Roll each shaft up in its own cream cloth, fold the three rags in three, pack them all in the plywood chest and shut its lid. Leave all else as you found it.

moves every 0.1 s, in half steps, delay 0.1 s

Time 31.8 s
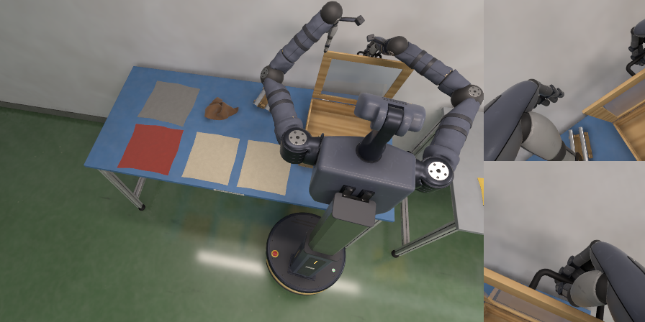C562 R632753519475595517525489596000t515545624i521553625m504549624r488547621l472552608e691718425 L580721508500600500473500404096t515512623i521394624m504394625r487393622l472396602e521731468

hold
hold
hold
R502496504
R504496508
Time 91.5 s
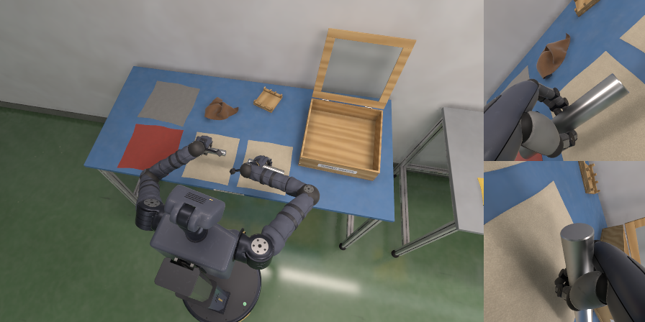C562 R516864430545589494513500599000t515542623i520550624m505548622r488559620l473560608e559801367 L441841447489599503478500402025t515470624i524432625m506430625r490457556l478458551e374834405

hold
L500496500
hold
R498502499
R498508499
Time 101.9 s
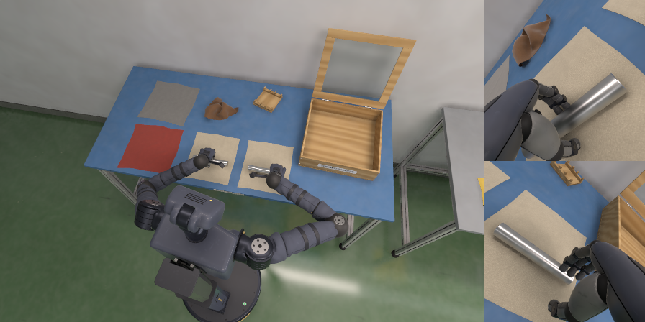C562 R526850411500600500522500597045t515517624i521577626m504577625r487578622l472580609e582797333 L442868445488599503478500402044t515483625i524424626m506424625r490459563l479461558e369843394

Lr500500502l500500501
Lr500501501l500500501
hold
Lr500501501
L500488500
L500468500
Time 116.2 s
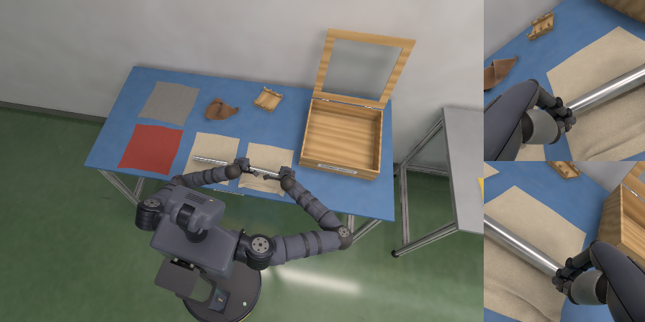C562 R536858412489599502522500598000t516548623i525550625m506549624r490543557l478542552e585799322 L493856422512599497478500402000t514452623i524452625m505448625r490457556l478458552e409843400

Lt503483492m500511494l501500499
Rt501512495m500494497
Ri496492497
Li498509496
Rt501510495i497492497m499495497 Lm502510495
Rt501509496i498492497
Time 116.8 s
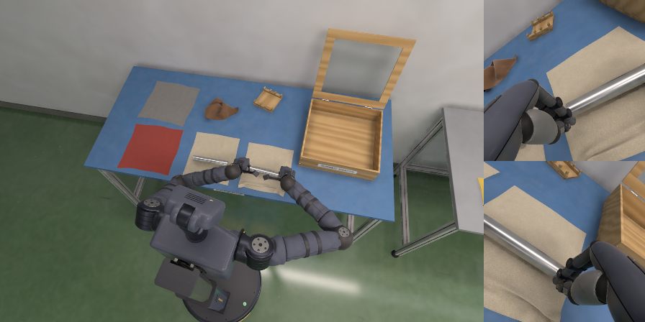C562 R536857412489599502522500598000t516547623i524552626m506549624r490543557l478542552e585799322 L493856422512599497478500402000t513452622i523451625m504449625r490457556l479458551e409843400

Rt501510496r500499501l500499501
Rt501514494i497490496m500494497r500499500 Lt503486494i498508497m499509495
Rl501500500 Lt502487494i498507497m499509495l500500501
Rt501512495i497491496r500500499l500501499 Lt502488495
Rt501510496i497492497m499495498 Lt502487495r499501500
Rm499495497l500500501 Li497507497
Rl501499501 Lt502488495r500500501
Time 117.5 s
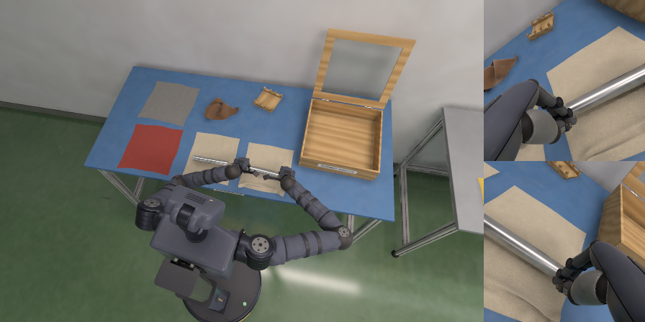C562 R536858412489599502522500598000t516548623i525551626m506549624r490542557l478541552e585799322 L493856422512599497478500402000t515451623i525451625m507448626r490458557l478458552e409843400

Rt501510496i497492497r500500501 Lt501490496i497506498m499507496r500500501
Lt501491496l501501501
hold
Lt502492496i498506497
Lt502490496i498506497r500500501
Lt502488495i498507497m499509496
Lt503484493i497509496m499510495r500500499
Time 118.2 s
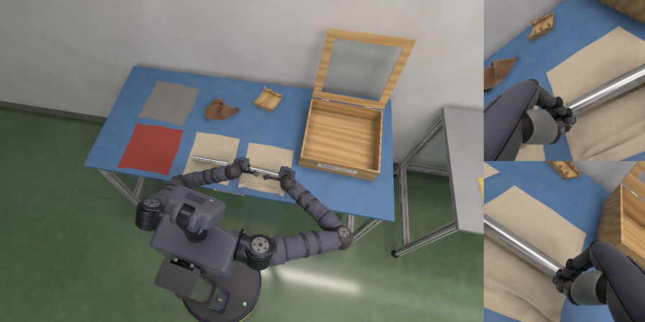C562 R536858412489599502522500598000t516548623i524551626m506549624r490542558l479541553e585799322 L493856422512599497478500402000t514451623i524451625m505448626r490458558l479459553e409843400

Ll500499499
Lt502487494i497508497m500509495
hold
hold
Lt502490496i498507497m500508496
hold
Lt502490496l500500501
Lt502490496i498506497m499507496r500500501
hold
Lm499508496
Lt502488494i497508497m499509495
Lt502487494r500500499
Ll501500499
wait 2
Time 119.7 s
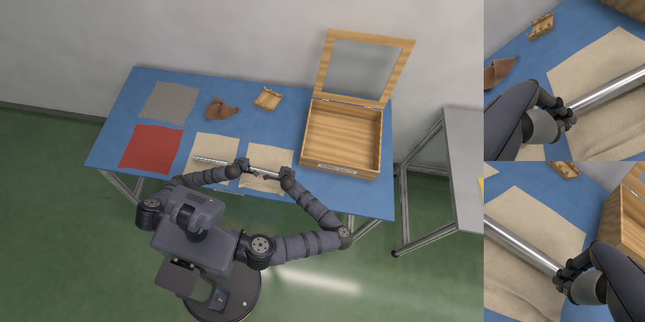C562 R536858412489599502522500598000t516548623i524551626m506549624r490542558l479541553e585799322 L493856422512599497478500402000t515451622i524451625m506448626r490458557l479459552e409843400

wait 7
Rt501509496i498494497
Rt500498500i500505501m500502500r499499502
Rt499477505i502525504m500515504r500495519l502496509
Rt497454503i499542501m502543504r498513552l502498533
Rt496447500i498542498m499552501r496548561l498524552
Rt501463497i496530495m498539498r497569542l491562542
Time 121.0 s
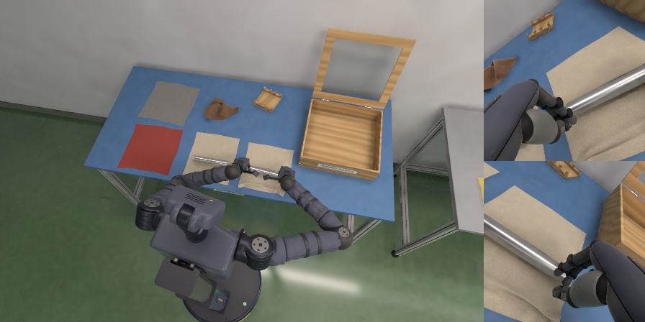C562 R536858412489599502522500598046t514518628i525582629m507576629r489541595l482535574e585799322 L493856422512599497478500402000t515451622i524451625m506448626r490458557l479459552e409843400

Rt502479496i497516496m497518497l491561519
Ri498507498m498507498l495542495
Rr501508498l500512495
Rl500507496
Rm500501500
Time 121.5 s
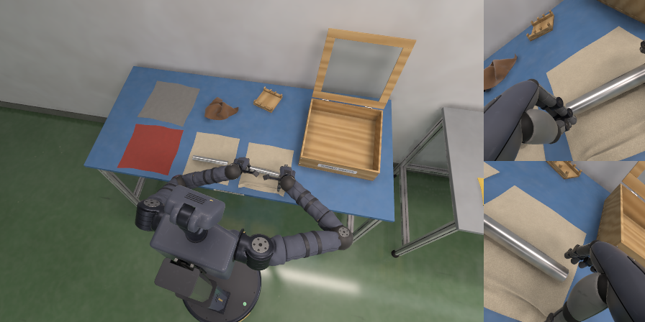C562 R536858412489599502522500598096t515488623i521605624m504606625r487606622l472600605e585799322 L493856422512599497478500402000t515451622i524451625m506448626r490458557l479459552e409843400

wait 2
Lt502489496i498505498m500508496
Lt501502501i500493502m500501499r500502503l500501501
Lt500522505i501470504m500481503r500505522l503505510
Lt498545504i499457502m501460503r497484555l502502535
Lt498548502i499455498m499451500r496446561l498474554
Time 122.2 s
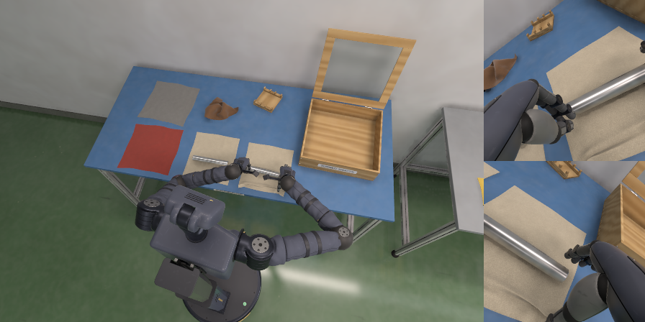C562 R536858412489599502522500598096t515488623i521605624m504606625r488607622l472602604e585799322 L493856422512599497478500402028t515470627i526424629m506430629r490463582l482465564e409843400

Lt501535498i497472495m498466497r497436541l489439542
Lt501524495i496485496r500453511l490439517
Li497494498m498493498r501482499l495459495
Lm499496499r501490498l501486495
Lt500503499r500493499
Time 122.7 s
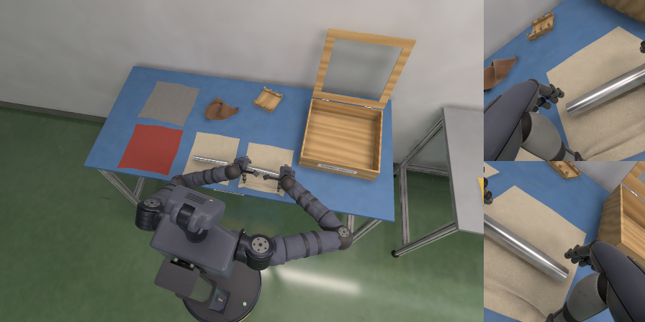C562 R536858412489599502522500598096t515488623i521605624m504606625r488607622l472602604e585799322 L493856422512599497478500402096t515511623i521395624m504394625r487398622l471398604e409843400

Ll501498499
Ll500498499
hold
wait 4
R496502492t500503501i500494501m500497500r500497500l500496502 L498504493t500492501i500506501m500503500r500503500l500502501
R493506487t500511501i500485501m500488500r500488500l500490505 L498506486t500483501i500516501m500512500r500512500l500509504
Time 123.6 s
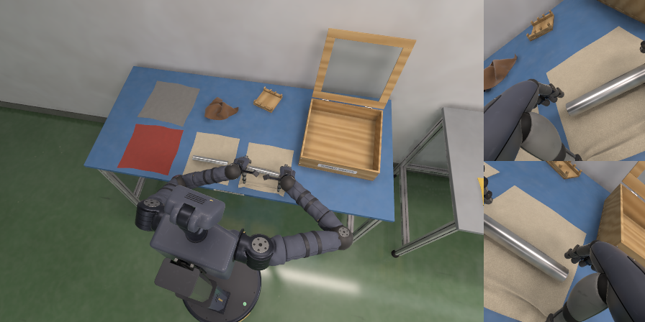C562 R536858411489599502522500598096t515489623i521604625m504606625r488606622l472601604e585799321 L493856422512599497478500402096t515510623i521396625m504394625r488394622l472396603e409844400

R491506483i500485501r500488500l500489505 L499508482t500484501m500512500l500508504
R491506483t500513500i500488500m500488500r500488500l500488503 L499508482t500487500i500512500m500512500r500511500
R492506484500502503500t499511500i500489500m500488500r500488500l500488501 L496508482i500511500m500512500r500511500l500507503
R491506485t499512500i500489500m500488500r500488500l500496500 L497508485t500493500i500505500m500512500r500512500l500513503
R495504491500500500500t500512500i500496500m500488500r500488500l500497500 L497504490t500494500i500505500m500510500r500510500
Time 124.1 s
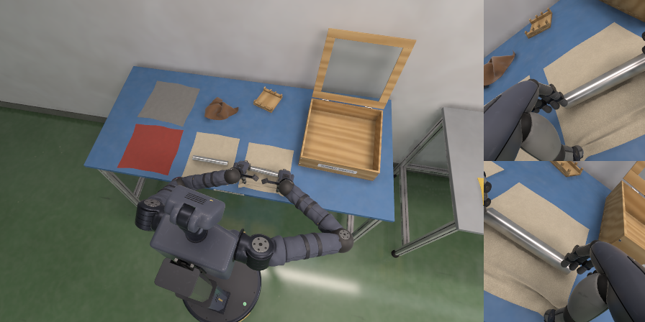C562 R534859407487599503523500597062t515507624i521582626m504586625r488586622l472582609e585800319 L492858417512599497478500402060t515491624i521417625m504414625r488413622l472410609e408846398

Rt500504500i500496500m500495500r500495500l500499500 Li500503500m500505500r500505500
R500500500t500503500m500496500r500496500 L500500500t500497500m500499500r500503500
Ri500498500m500499500 Lt500491500i500506500m500501500
Rt500502500m500498500 L500502500t500498500i500501500
R500510500t501506500i500497500m500498500 L500512500t500502500i500499500
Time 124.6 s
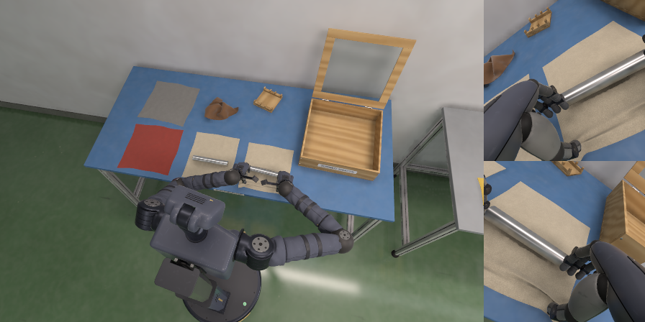C562 R534860406488599502522500597050t515514624i521578626m504579626r488579622l472581609e585800319 L492858417512599497478500402047t515482624i521422625m504419625r488419622l472417609e408846398

R498522499t501513498i500493499m500496499 L500524500
R498526499t500501500i500501500m500500499 L500530500t500503500
R500526500i500503500m500501500 L500532500
R500526500t499493501 L500530500
R498526499e499504504 L497528500
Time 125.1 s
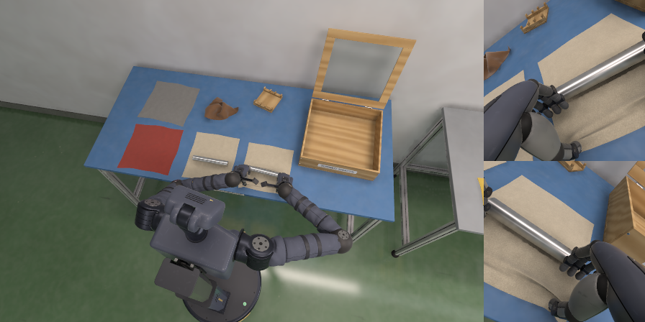C562 R534866406488599502522500597047t515517624i521578625m504578625r488579622l472581609e585802319 L492866417512599497478500402052t515487624i521420625m504419625r488419622l472417609e406849395

R500516500 L498518499
hold
hold
hold
R500502500 L500502500
R497506500 L500504500
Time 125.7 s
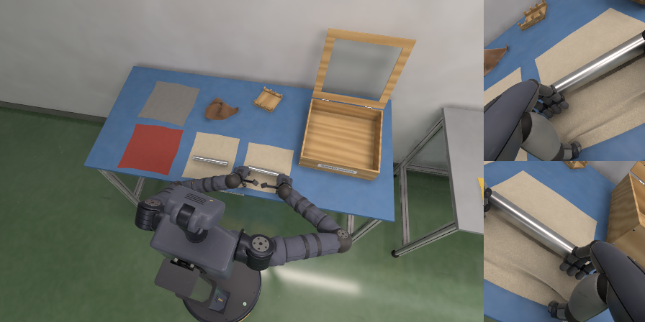C562 R534868406488599503522500597048t515515625i521578625m504578625r488579622l472581609e585802320 L492868416512599497478500402052t515487624i521420625m504419625r488419622l472417609e405849394

R497508500
R500508500 L500504500
R500506500 L502506501
R500508500 L502506501
Rm500502501 L500506500
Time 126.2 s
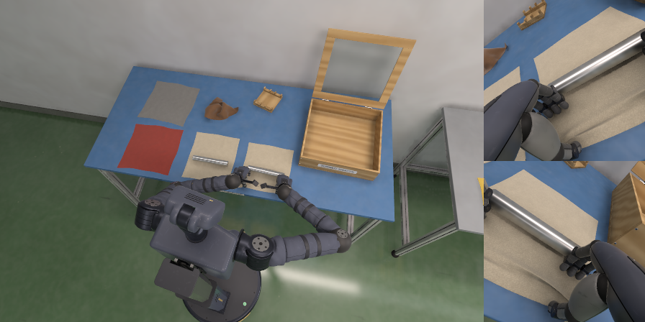C562 R533870406488599503522500597048t515515625i521578625m504577625r488579622l472581609e584803320 L492870417512599497478500402052t515487624i521420625m504420625r488419622l472417609e405850394

L500508500
hold
R498508499
Rm500503502
hold
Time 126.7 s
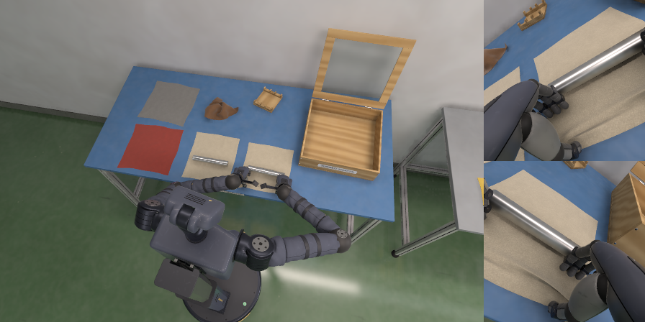C562 R533870406488599504523499597048t515515625i521578625m504577625r488579622l472581609e584803320 L492870417512599498478501402052t515487624i521420625m504420625r488419622l472417609e405850394

Rm500504502 Lm500499501
hold
hold
Rt500509500i500492500m500493501r500492500l500492500 Lt500492500i500508500m500508501r500509500l501508500
R498508499498498499500t500513500i500488500m500489501r500488500l500489500 L500508500500500503500t500488500i500512500m500511501r500512500l501512500
R498508499500498497500i500488500m500488500r500488500l500489500 Lt500488500i500512500m500512500r500512500l500511500
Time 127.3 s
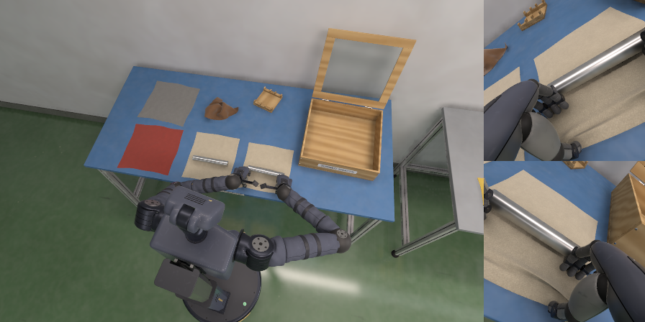C562 R533870406489599504523499597041t515519625i521575626m504575625r488575622l472577609e584803320 L492870417512599498478501402045t515483624i521424626m504422625r488424622l472421609e405850394

Rt500511500i500489500m500488500l500490500 L501508498t500490500i500512500m500512500r500512500l500511500
Rt501504499i500497500m500499500r500495500 Lt500491500i500506500m500510500r500506500l500504500
Rt501509498i500495499m500498500r500494500l500494500 L500506500t500497500i500505500m500505500r500505500l500505500
R501510498t501510497i500495498m500497499r500493500l500495500 Lt500496500m500504500l500503500
Rm500497500 L499508502t500499499m500501500r500506500l500508500
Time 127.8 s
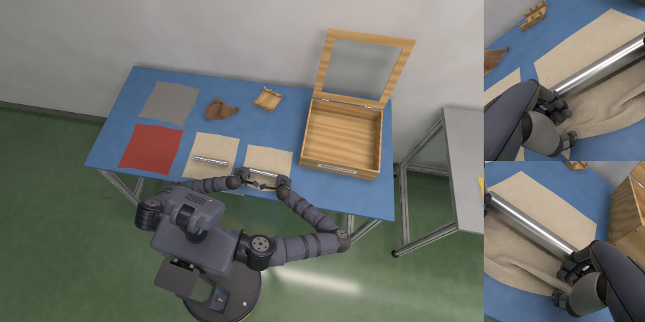C562 R533870406490599504522498598015t515533623i521562625m504564624r488562622l472564609e584804320 L493870417511599499478501402019t515471624i521437626m504436625r488437622l472433609e406850394

Lt501494499i500504499m500501500
L498508499t501490497i500506498m500503499r500505500l500505500
Rl500499500
Ri500498500m500499501 L498508499m500502500
R500510497t500501500 Ll500501500
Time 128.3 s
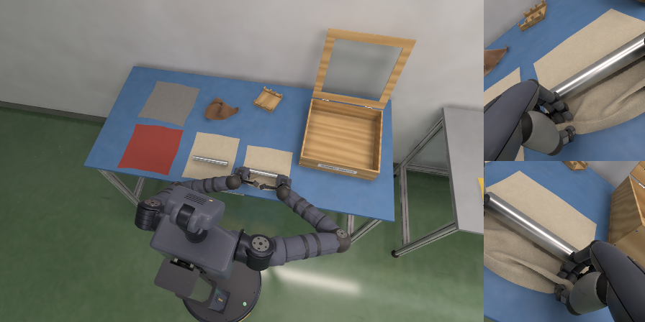C562 R533870407490599504522498598006t516539622i521559624m504562624r488558622l472560609e584804320 L493870417511599499478501402005t516462622i521443624m504440624r488444622l472441610e405850394

Rr500499500 L498510499t500499500i500501500
Rt500502500l501499500 Lt500499500
Ri500499500m500499501r500499500 Li500502500m500501500r500501500l500501500
Rt500501500l500498500 Li500501500
Rt500498501r499498500 Lt500500501m500501501
R501508496t500497501i500501500 Lt499501501m500500501
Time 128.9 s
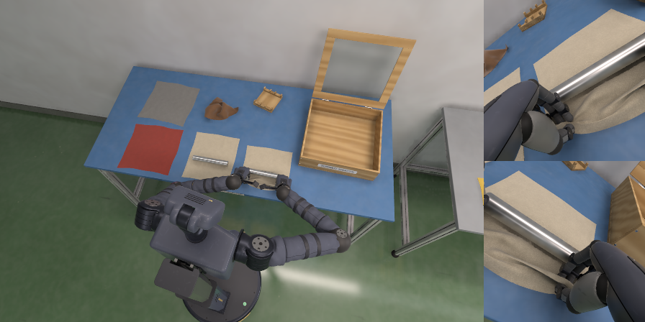C562 R533870407490599505522498598002t516541622i521557624m504559624r488557621l472558609e584804320 L493870417511599499478501402004t516462622i521444624m504441624r488445621l472443610e405850394

Rt500496501m500501501 Lt499502501i500499500r500501500l501501500
Rt499496501i500502501r500499500 Lt499502501i500499501l501502500
Rl501499500 Lt500503501
Rt499497501 Lt500503501i500499501
Lr500501500
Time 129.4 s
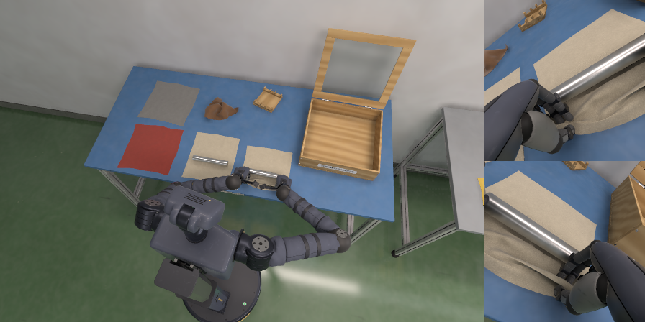C562 R533870406490599504522498598007t515537623i521559625m504560624r487555622l473557609e584804320 L493870417511599499478501402005t516463623i521443625m504441624r488446621l473445610e405850394

Rt500497501
Lt499503501
Rt500504499i500497499m500500501 Lt500496499i500503499m500501501
Rt501513496i499492498m500497500 Lt501487495i499508497m500504500
Rt502522490i499488495m500494498 Lt502478490i499513495m500506498r500501500l500501500
R501508498t502520491i499489496r500499500 L498508499t502479490i499512495m500506498
Ri499488495m500495499r500499500l500499500
Lt502483493
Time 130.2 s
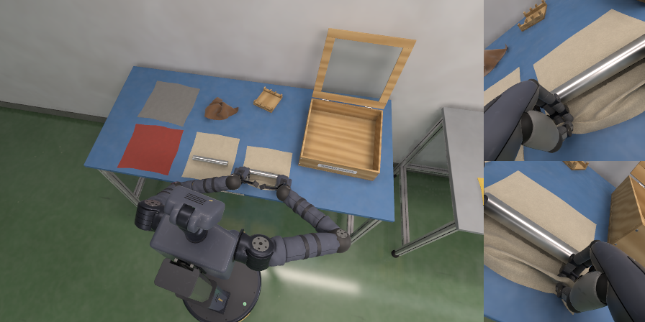C562 R533870406490599504522498598000t515543621i521556624m504557623r487554621l473557609e584804320 L493870417511599499478501402000t516455620i520447624m504444623r488447621l473445610e405850394

Rt503519491m500495499 Lr500501500l500501500
R501508498i500487495r500499500l500499500 L500510500i500511495m501506498
Li500512495r500502500l500502500
Ri500486495m500495499l500499500 L498508499t502486493i499513495
R501510498 Lm500507498
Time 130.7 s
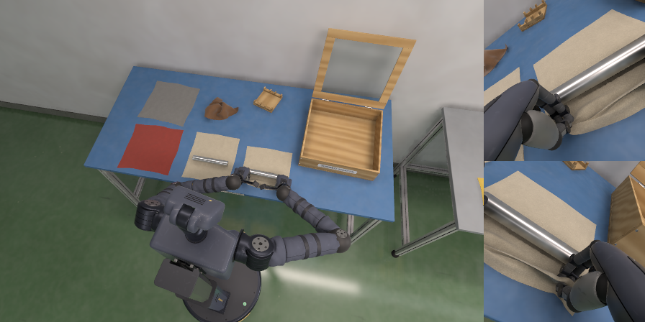C562 R533870406490599504522498598000t515543622i521556625m504556623r487553621l473555609e584804320 L493870417511599499478501402000t516452620i521446624m504444624r488448621l473447610e406850394

Rt503520491l500499500
Rm501495499r500499501 L500508500r500501500
R500508497l500499500 Lt502485493i500515494
Ri498486494 Lm501507498
Ri498485494m500495498l500499500 Lr500501500l500501500
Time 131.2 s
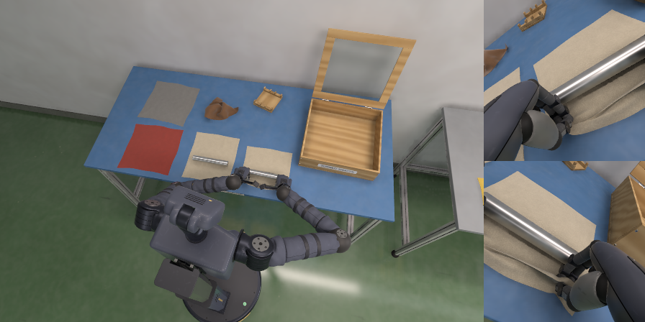C562 R533870406490599504522498598000t516543622i522556625m505555624r487552622l472554609e584804320 L493870417511599499478501402000t516453620i521446625m503444624r488449621l473448610e406850394

Rt503521490 Lm501508498
Lm501508497r500501500
Rt503521490m500495498 Lt502484492
R501504498 L500504500r500501500
R503496500 L499498502500500503500
R504490501 L500490503
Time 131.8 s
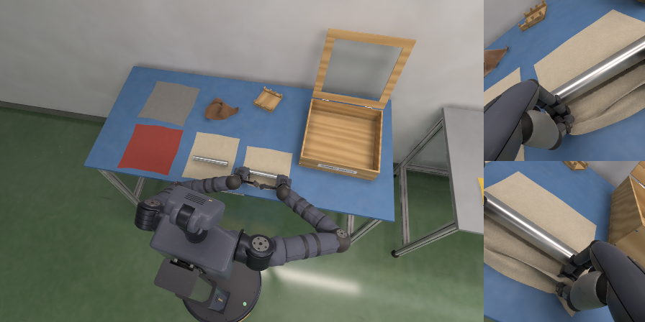C562 R533870406490599504522498598000t515543622i520556625m504555624r487551622l472553609e584804320 L493870417511599499478501402000t516453620i522447625m504445625r488450622l473449609e406850394

R503484502t503517492i500487495r500499500 L500484503
R502482504t502509497i501491497m500498500 L501482506i498515494
R502482507t501506498i501492498 L501484508
R503484510t501507498 L503486510
R501486511l500499500 L504486508t502483492l500501500
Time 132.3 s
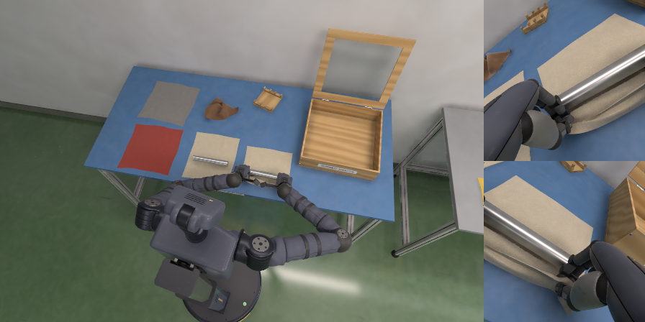C562 R534866408490599503522499598000t515542623i521556625m504555625r487551622l472553609e585802321 L493866418510600499478501402000t516453620i520447626m504445625r488451622l473449609e407848396

R501490508t501509497 L502488507
Ri499492497m500498499r500499500
Rl500499500
Lr500501500
hold
hold
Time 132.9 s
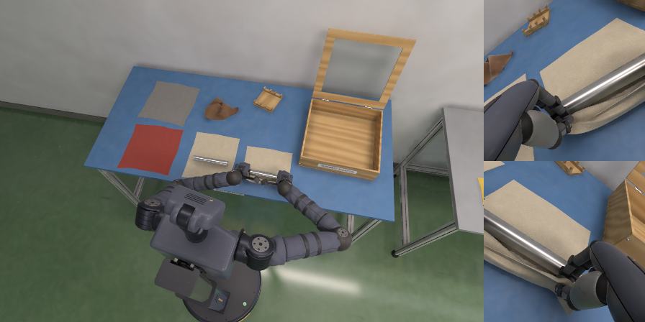C562 R534864409490599504522499598000t515542623i521555626m504555625r487550622l472552610e584802321 L493864419510600499478501402000t516453621i520446626m504445625r488452622l472450609e408847396

R500496503497500500500 L500496503497500500500
R503488510493500502500 L503490510492500501500
R503484515489500501500 L505484514489500501500e511482516
R503482515489500501500 L503484515488500503500e508476522
R502486514488500503500 L502486517488500503500e508476522
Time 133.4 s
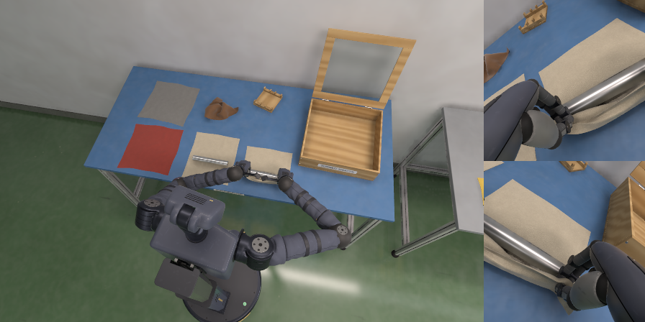C562 R535861411488599497522506597000t515542623i521555626m504555625r487550622l472552609e584800325 L494861422509599491478494403000t516453621i520446626m504445625r488452622l472450609e410844399

R502488517485502503500 L503488515485502503500e510478520
R504492518482500504500 L505492516482502504500e509474525
R506496522481500505500 L507496521482500504500e506466528
R507498523481500505500 L506500522481500505500e506464528
R506500522479500504500 L506500522479500504500e506462528
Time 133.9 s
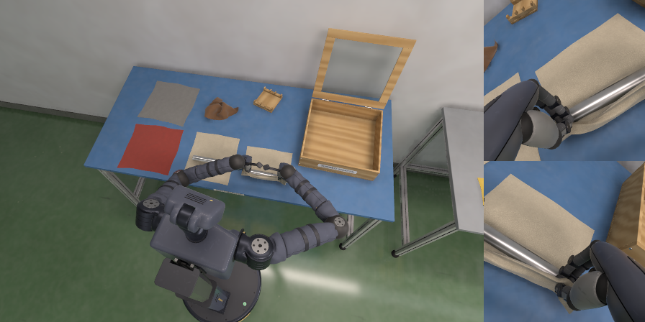C562 R536859416484597480522523595000t515542623i521555626m504555625r487550622l472552609e581798334 L495859426505597475478477405000t516453621i520446626m504444625r488452622l472450609e412836406

R505500519479500504500 L504500521479500504500e508462526
R505500519481500505500 L505500519481500505500e509462525
R505502519481500505500 L506502518481500505500e510464523
R506504518479500504500 L506504518479500504500e511466519
R506504518479500504500 L505504519479500504500e511466516
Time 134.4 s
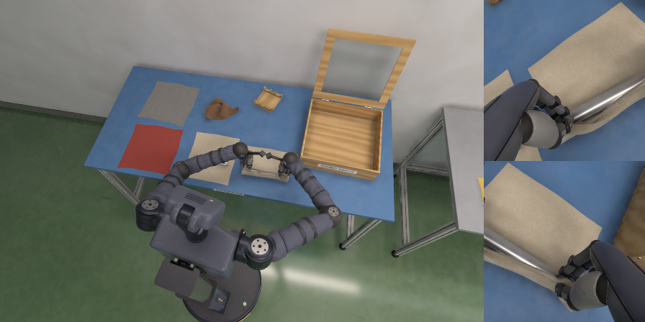C562 R537860421480590461520542588000t515542623i521555626m504555625r487550622l472552609e577797345 L497860431501590456479458412000t516453621i520446626m504444625r488452622l472450609e414826413

R504504518482500504500 L504504518481500505500e513464515
R505506519482500504500 L505504519484500505500e517470511
R507506521482500504500 L507506521484500505500
R505504516488500503500 L505504516488500503500
hold
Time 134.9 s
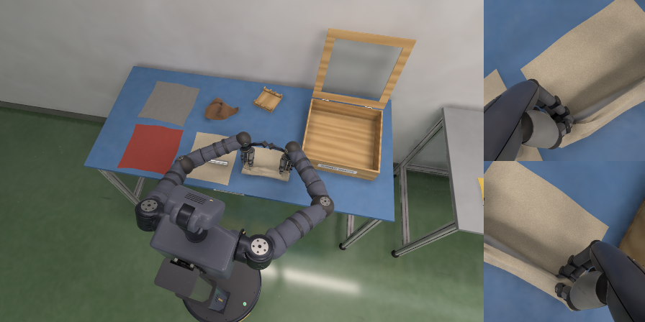C562 R538861425477582447518557580000t515542623i521555626m504555625r487550622l472552609e570798355 L498861435497582442482443420000t516453621i520446626m504444625r488452622l472450609e419819415

hold
hold
hold
hold
hold
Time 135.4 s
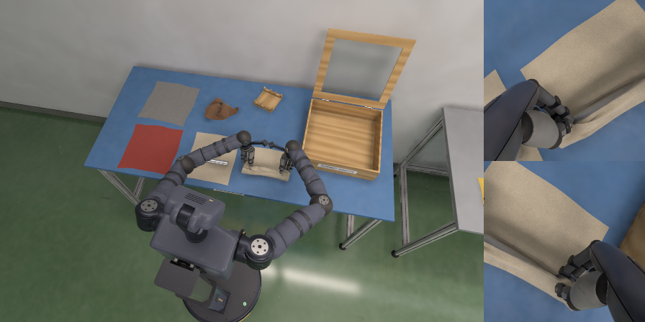C562 R538861425477582447518557580000t515542623i521555626m504555625r487550622l472552609e570798355 L498861436497582442481443420000t516453621i520446626m504444625r488452622l472450609e419819415

hold
R501502506497500500500 L501500506497500500500
R503502512496500502500 L503502512494498501500
R502504517493500502500 L503504515494498501500
R503504515493500502500 L502504517494500501500
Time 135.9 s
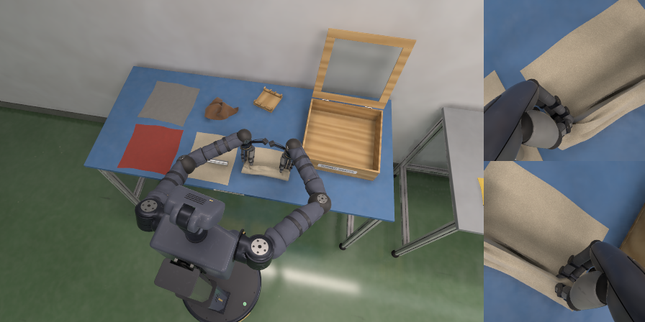C562 R539861427477580444518560578000t515542623i521555626m504555625r487550622l472552609e568798358 L498861438498580440482440422000t516453621i520446626m504444625r488452622l472450609e421818415

R503504515493500502500 L502504517493500502500
R505506514493500502500 L505506514493500502500
R505508514492500501500 L505506514493500502500
R505510514492500501500 L505508514493500502500
R502510514492500501500 L505510514492500501500
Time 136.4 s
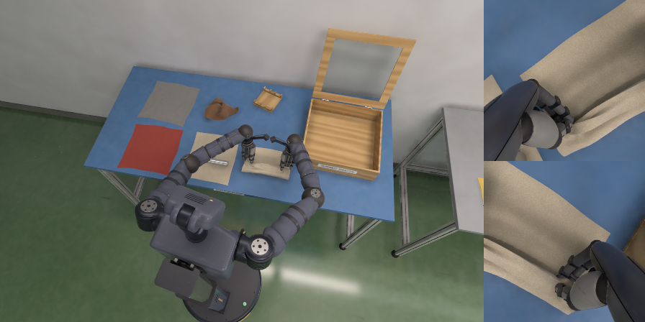C562 R540863431475575439517566573000t515542623i521555626m504555625r487550622l472552609e561799364 L499863442496575434484435426000t516453621i520446626m504444625r488452622l472450609e427815414

R503510512492500501500 L503510512492500501500e524480498
R503510512493500502500 L504510511493500502500e525478497
R503510510493500502500 L503510510493500502500e526478495
L501506506
R502502501
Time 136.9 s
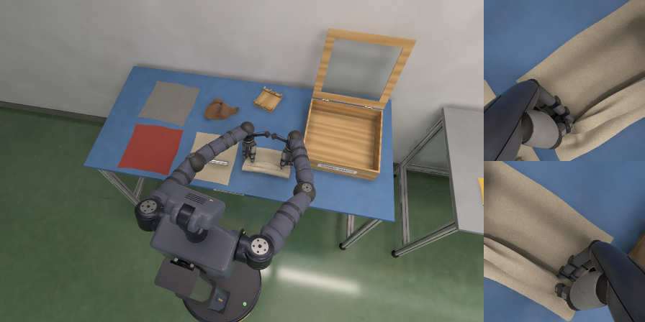C562 R540865434474570434515571569000t515542623i521555626m504555625r487550622l472552609e554801370 L500865444495570429484429431000t516453621i520446626m504444625r488452622l472450609e434810413

hold
hold
hold
hold
hold
hold
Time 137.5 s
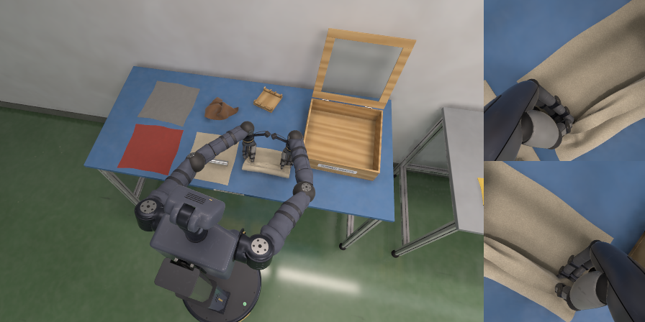C562 R540865434474570434516571569000t515542623i521555626m504555625r487550622l472552609e554801370 L500865444495571429484430431000t516453621i520446626m504444625r488452622l472450609e433810413

Rt501507497i499494497r500501500l500501500 Lt502486493i500514494m500507497r500498500l500499500
Rt500499500i500499499m500503500r500507500l500506500 Lt501498499i500505497m500501499r499493500l500495500
Rt500491501i500505500m500507501r500511500l500511500 Lt499512503i500494499m500495500r499486501l499489500
Rt500488502i500507500m500508501r501508499l500512500 Lt499517504i500491500m500492500r500490500l499486500
Rt500489501i500508500r500508500 Lt499519504i500492500m500492500r501491500l500491500
Ri500504500r500505500l500505500 L500500500t500510501m500496500l501494500
